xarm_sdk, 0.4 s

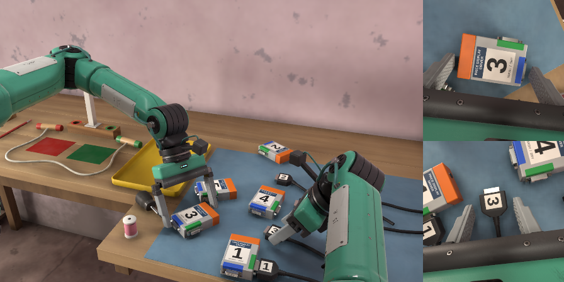R 645 28 27, -32 48 -82, 83 56 0, 57. L 491 157 26, 8 -44 -90, -98 -18 0, 110. Camera 270 -464 544, 35 81 -46, 92 -40 0
right.set_servo_cartesian([644.5, 27.8, 26.9, 179.7, -34.9, 124.4])
right.set_gripper_position(439)
left.set_servo_cartesian([490.6, 156.8, 26.4, 179.9, -26.5, -79.7])
left.set_gripper_position(848)

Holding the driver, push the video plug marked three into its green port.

right.set_servo_cartesian([645.2, 27.7, 19.0, 179.6, -34.8, 124.4])
left.set_servo_cartesian([490.8, 156.5, 17.9, 180.0, -26.5, -79.7])
